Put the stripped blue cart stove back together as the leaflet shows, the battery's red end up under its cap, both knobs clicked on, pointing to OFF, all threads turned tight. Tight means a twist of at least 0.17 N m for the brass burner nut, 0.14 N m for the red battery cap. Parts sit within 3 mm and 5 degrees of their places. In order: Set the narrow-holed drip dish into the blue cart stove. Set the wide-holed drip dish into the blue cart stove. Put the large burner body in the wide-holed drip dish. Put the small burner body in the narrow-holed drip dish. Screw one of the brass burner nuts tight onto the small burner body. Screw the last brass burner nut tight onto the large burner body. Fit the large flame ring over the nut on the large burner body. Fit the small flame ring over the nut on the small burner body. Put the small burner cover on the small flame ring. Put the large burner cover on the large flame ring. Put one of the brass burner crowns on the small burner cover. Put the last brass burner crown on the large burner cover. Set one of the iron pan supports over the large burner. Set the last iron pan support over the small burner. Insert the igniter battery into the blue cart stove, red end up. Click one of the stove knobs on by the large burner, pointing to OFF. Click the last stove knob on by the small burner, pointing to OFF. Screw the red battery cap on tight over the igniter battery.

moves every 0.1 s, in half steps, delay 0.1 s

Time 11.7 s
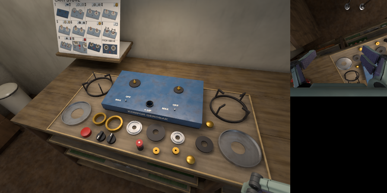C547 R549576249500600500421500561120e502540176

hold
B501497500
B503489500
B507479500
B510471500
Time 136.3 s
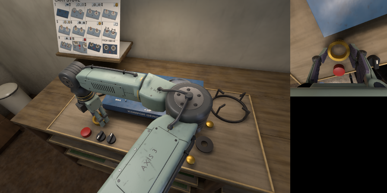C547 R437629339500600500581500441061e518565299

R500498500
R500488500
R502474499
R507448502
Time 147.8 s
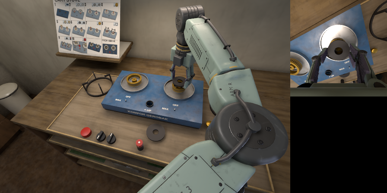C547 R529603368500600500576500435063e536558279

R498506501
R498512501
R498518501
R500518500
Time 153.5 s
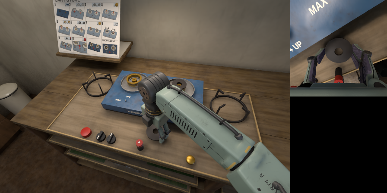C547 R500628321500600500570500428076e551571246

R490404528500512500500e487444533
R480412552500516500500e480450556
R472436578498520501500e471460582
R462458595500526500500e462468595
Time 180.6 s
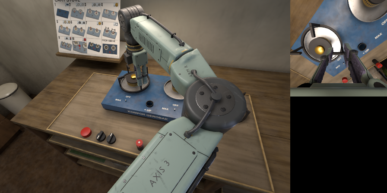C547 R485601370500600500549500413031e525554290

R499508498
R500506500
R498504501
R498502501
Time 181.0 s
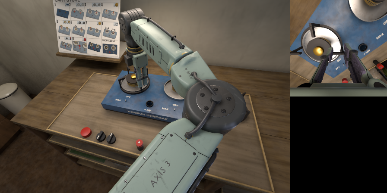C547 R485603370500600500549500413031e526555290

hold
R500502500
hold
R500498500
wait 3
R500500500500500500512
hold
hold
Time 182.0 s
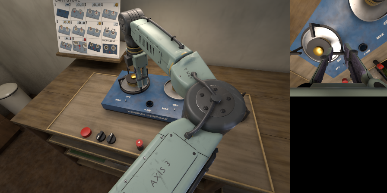C547 R485603370500600499549499413032e525556290

hold
hold
R500490500
R500478500
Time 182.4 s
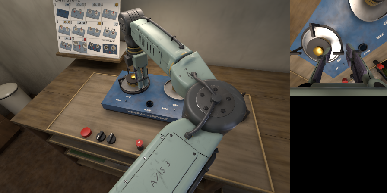C547 R485603370500600500549500413043e525556290

R511464496
R527456492
R557466480501500502503e524482468
R585486470500500500500e539492450
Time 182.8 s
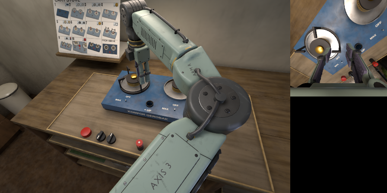C547 R489596369500600500549500413043e526553289

R605504466e546504444
R608510465e545512442
R608514463e541514443
R606514463e537512443
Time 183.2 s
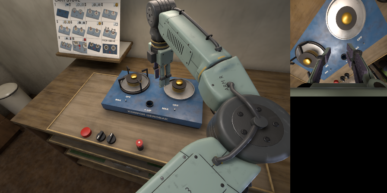C547 R510596362500600500549500413046e535553278

R608516463e532512448
R608514465e527510452
R610516464e525512451
R606514465e520510456
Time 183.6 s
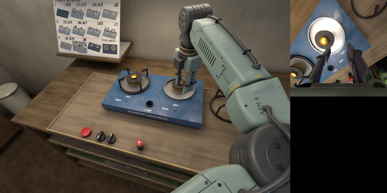C547 R532599354500600500549500413046e542556267

R608514463e517510461
R608514463e515510466
R610516462e512510471
R608516463e509508476
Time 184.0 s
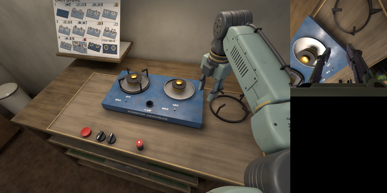C547 R555602347500600500549500413046e545558259

R608516463e507508483
R606514465e504508493
R599518468e502508499
R593522469e501510502
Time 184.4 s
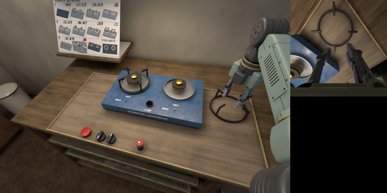C547 R577606339499600500549500413046e547560256

R566524478
R540524488
R514518498
hold
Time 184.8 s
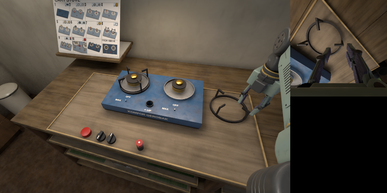C547 R589611335499600500549500413046e547562257

hold
R500498500
R500500500500500500496
R500504500
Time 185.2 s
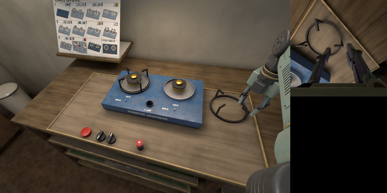C547 R590611335500600500549500413046e547563256

R498512501
R500524500
R501534502
R501532502
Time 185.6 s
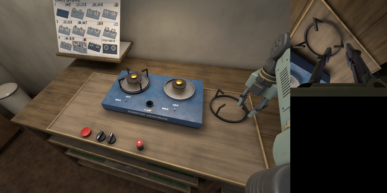C547 R590614335500600500549500413042e547564256

R500524500
hold
R499504498
R500500500500500500479
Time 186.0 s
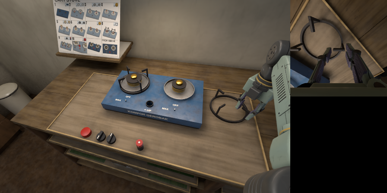C547 R590618335500600500549500413042e548567256

hold
hold
hold
hold
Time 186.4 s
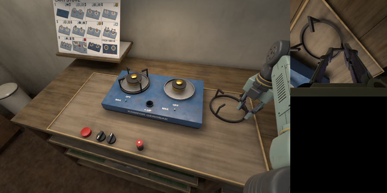C547 R590618335500600500549500413032e548567256

hold
hold
R498490501
R498476501
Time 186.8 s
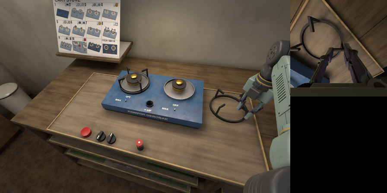C547 R590618335500600500549500413031e548567256

R499446502e493466504
R495416504
R476402510
R453404517
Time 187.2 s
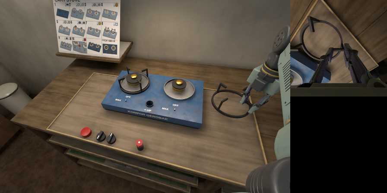C547 R589606336500600499549499413031e547561257

R430424524
R413442529e494470500
R403460532e494476502
R397468534e493482504
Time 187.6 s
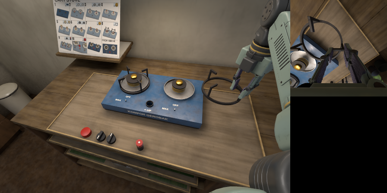C547 R573592341501600499549499413031e545554258

R396474536e490484514
R395472539
R396480536
R399494533e489498524
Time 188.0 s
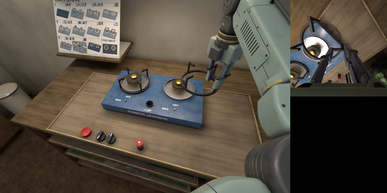C547 R551586348501600499549499413031e543550261

R416522528e495510516
R439548521e502524512
R466554512e506528500
R487542504e506520498
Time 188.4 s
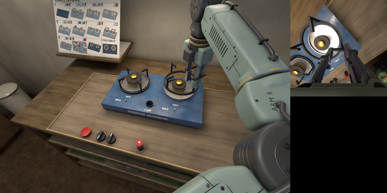C547 R536593353501600499549499413031e541552266

R498520501
R500506500
hold
hold
R500498500502500501500
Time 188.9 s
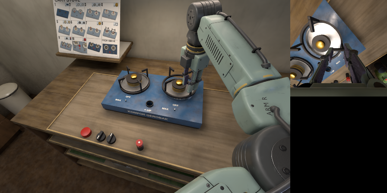C547 R535597354500600499549499413031e542554266

hold
hold
R500502500
R502508499
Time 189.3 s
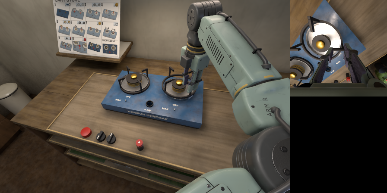C547 R535597354500600500549500413031e542555266

R502510499
R502510499
R499510498
R499510498
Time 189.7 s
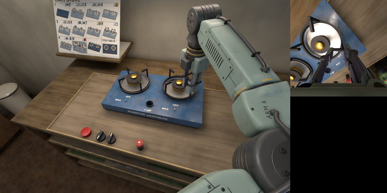C547 R535600354500600500549500413031e542556265

R500508500
R500508500
R500508500
R500508500
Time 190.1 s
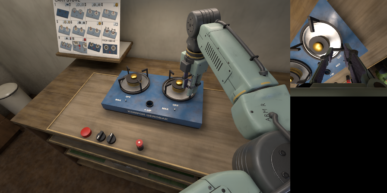C547 R535602353500600500549500413031e543557265

R500506500
R500504500
hold
hold
R500498500
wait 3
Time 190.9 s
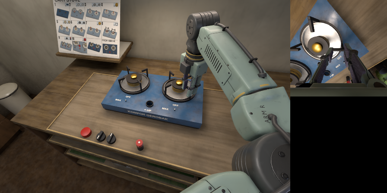C547 R535603353500600500549500413031e543558265

R500500500500500500512
hold
hold
hold
R500498500
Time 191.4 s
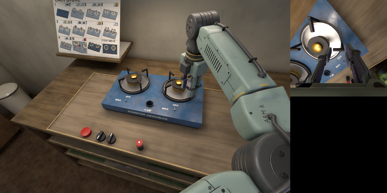C547 R535603353500600499549500413043e543558265

R500488500
R498476499500502500496
R491464490500510500500
R479460479500522500500
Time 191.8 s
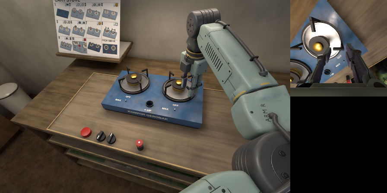C547 R535601353500600500549500413043e543557265

R459476462500532500500e508480466
R442496447500536500500e514486456
R433512439500538500500e516496451
R433518437500538500500e515500454
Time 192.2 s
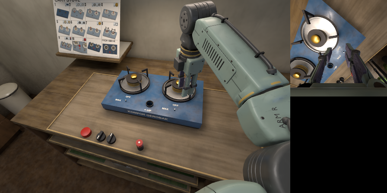C547 R528596346500600500530500405039e544554259

R433522437499538502500e512500459
R433524437499538502500e509496462
R433524437499538502500
R433524437499538502500
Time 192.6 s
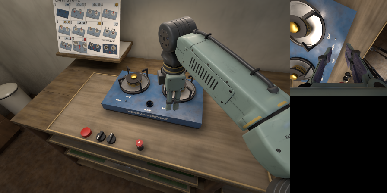C547 R514600333501600500503500400039e547553250

R433522439499538502500
R433524439498538501500e501486477
R431524438498538501500e501484477
R433526437499538502500e500486479
